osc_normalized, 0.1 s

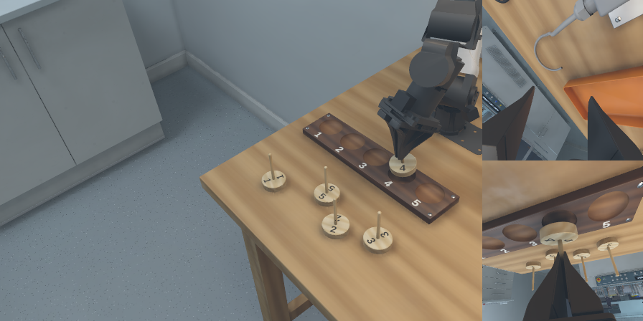R 255 -260 72, 57 -10 -81, 15 99 -2, 5. L 325 301 132, 55 -4 -83, -58 70 -42, 75. Camera 802 170 724, -33 -66 -68, -81 56 -15

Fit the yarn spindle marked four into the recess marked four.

[-0.005, 0.000, -0.028, 0.015, 0.013, -0.005, 1.00, 0.000, 0.000, 0.000, 0.000, 0.000, 0.000, -1.00]
